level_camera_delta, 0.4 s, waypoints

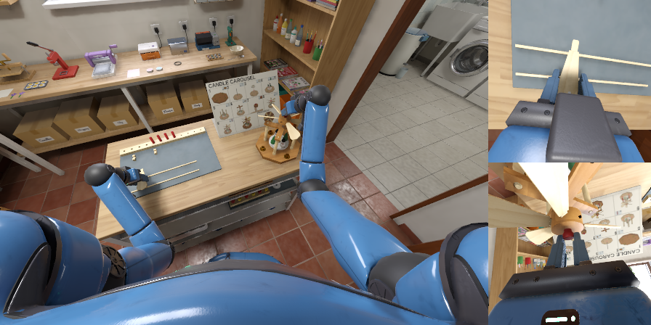R 196 482 628, -22 75 63, -95 -3 -30, 18. L -469 648 360, -6 91 42, 93 -10 34, 39. Base. Camera 1498, 0 82 58, 100 0 0

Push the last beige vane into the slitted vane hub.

R498500499503454499482 L598481522503508489490 B500500500
